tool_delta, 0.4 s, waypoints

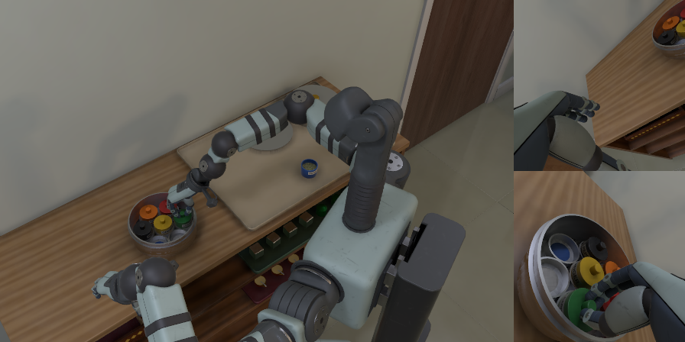R -211 1251 997, 0 100 -1, -100 0 -4, 8, tips 13 27 104, 20 48 105, 6 48 105, -8 36 47. L -285 1069 615, 0 100 0, 82 -1 -58, 81, tips 13 10 103, 18 -89 104, 3 -89 105, -11 -90 102. Base. Camera 1310, 0 73 68, 100 0 0

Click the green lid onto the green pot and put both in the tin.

R500500501500500500505t500497500i500504500m500504500r500500500 L500499501 B500500500
